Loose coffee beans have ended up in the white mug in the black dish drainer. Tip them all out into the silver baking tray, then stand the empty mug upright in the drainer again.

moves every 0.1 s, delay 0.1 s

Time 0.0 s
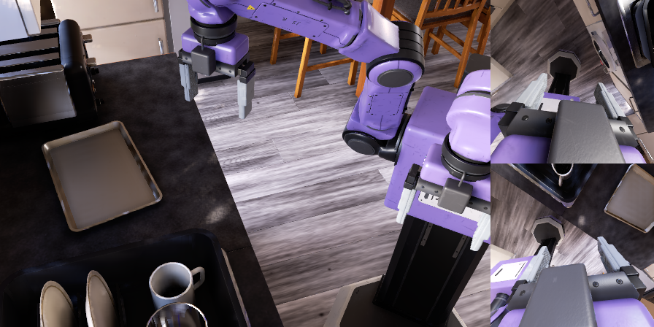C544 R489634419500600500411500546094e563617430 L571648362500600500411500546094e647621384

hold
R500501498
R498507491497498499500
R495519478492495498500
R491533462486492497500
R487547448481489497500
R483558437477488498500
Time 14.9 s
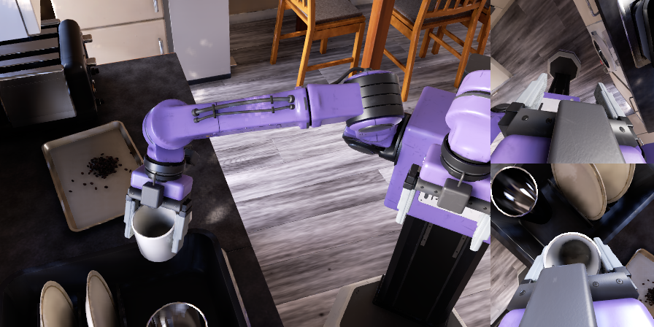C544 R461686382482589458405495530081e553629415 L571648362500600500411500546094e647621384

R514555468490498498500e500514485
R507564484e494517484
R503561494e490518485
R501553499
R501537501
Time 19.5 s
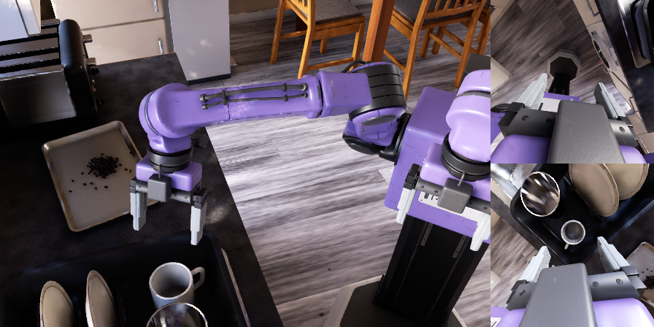C544 R468673380491595471404500529094e554627417 L571648362500600500411500546094e647621384

done
